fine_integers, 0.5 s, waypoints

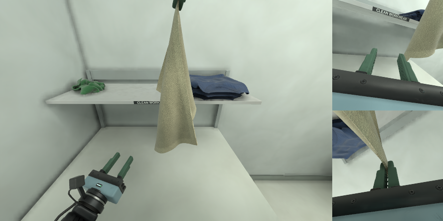R 551 -32 1559, 90 13 -42, 2 95 32, 4. L 459 155 1095, 94 -30 13, -31 -95 -1, 46. Base. Head 0 26. Camera 146 0 1441, 90 0 -44, 0 -100 0
55138,-3205,155923,2268,20036,3214,386,45934,15474,109542,19090,-3070,21798,4561,0,0,0,-2,4518

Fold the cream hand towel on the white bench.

55373,-3121,155898,427,19529,2001,598,45935,15446,109531,19092,-3068,21797,4620,-21,-3,0,-2,4522
